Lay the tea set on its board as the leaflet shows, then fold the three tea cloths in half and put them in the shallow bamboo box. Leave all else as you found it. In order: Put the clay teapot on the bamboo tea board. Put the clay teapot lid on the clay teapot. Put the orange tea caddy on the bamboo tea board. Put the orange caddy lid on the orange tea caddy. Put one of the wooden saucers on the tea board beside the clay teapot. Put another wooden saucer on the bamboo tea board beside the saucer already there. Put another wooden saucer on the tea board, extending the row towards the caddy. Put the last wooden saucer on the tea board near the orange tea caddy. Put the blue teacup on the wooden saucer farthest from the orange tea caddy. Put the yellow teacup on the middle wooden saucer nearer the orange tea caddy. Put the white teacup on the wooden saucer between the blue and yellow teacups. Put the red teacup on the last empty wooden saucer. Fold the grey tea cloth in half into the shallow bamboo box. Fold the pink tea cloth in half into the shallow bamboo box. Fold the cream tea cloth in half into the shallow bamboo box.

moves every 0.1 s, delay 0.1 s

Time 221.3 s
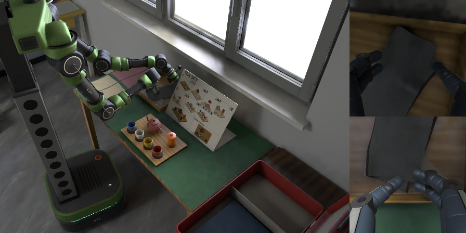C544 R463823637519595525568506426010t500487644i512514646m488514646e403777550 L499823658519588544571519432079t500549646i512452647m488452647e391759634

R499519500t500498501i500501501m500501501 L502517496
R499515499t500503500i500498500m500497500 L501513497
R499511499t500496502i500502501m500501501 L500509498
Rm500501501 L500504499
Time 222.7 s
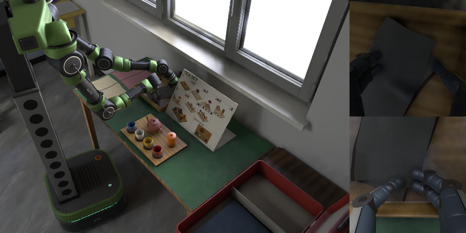C544 R463831637519595525567506426012t500485645i512514647m488514647e402777550 L500830657519588544571518432079t500549646i512452647m488452647e393757634

R499503499
R499503500
L499501500
R499502500
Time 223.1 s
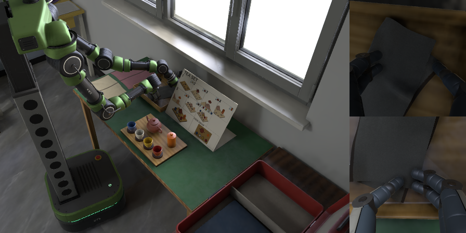C544 R464831637519595525567506426012t500485645i512514647m488513646e402777550 L500830657519588544571518432079t500549646i512452647m488452647e393757634

hold
L501501502
R499501500m500502501 L502501504
L504501506
L504501507t500501500
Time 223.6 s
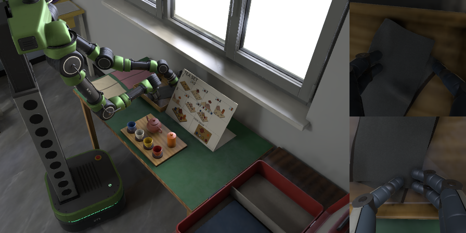C544 R464831637519595525567506426012t500485645i512514647m488513646e403777550 L501830658520588544571518432079t500548646i512452647m488452647e394756635

L504501507
R499502500 L504501507
Rm500502502 L504501506t500501500
Rm500503502 L504501506
